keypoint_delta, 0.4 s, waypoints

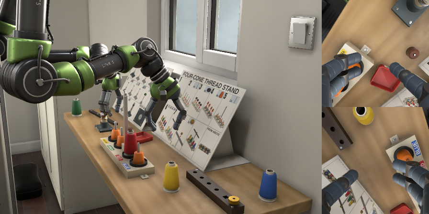R 15 346 1036, 0 100 1, -100 0 -1, 51, tips 0 -35 145, 12 33 147, -12 34 146. L -190 392 1352, 0 100 0, 50 0 86, 42, tips 0 30 145, 12 -29 146, -12 -29 146. Base. Camera 513, 0 27 96, 100 -1 0

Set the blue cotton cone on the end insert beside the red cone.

R666516447503495451494495460t500500500i500500500 L500500500502500504498500496t500499500i500500500m500500500 B500500500
